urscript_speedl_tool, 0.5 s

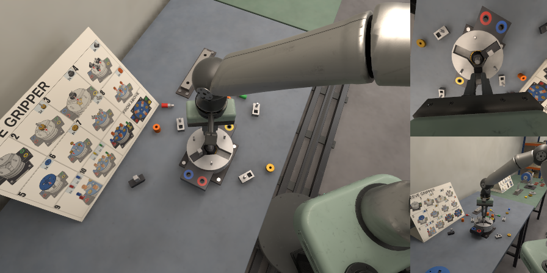R 16 572 263, 0 100 -1, -100 0 -7, 11. Base. Camera 686, 1 92 39, 100 -1 0

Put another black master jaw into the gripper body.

speedl(in_tool([0.001, 0.000, 0.022, 0.00, -0.02, 0.00]), a=5)
rq_move(254)
set_base([0.000, 0.000, 0.000])
